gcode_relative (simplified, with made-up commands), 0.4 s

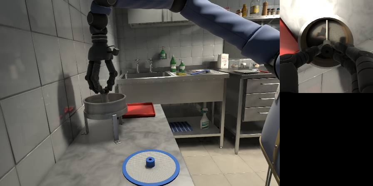R 756 3 1022, 1 0 -100, 19 98 0, 36, tips 0 -30 177, 15 29 178, -15 29 178. Camera 345 583 1147, 39 -89 -22, -92 -39 -5

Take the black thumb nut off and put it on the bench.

G91 G1 X-1.0 Y0.9 Z0.0 A0.1 B0.0 C-39.9 S36.5
